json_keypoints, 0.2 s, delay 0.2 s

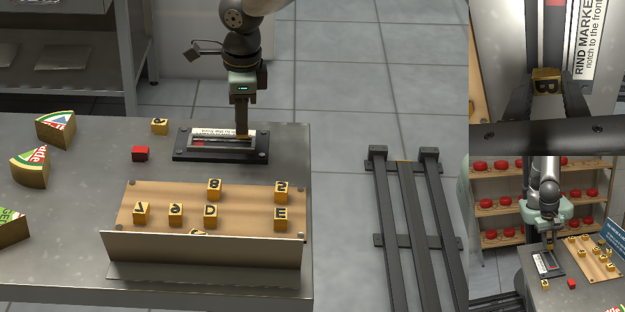R 542 -83 935, 1 0 -100, 11 -99 0, 29. Camera 470 1041 1683, 6 -80 -59, -100 -7 -1
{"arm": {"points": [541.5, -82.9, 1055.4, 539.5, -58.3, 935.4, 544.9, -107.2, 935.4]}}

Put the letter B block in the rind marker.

{"arm": {"points": [536.6, -91.6, 1054.9, 537.1, -71.7, 934.9, 537.2, -111.8, 934.9]}}
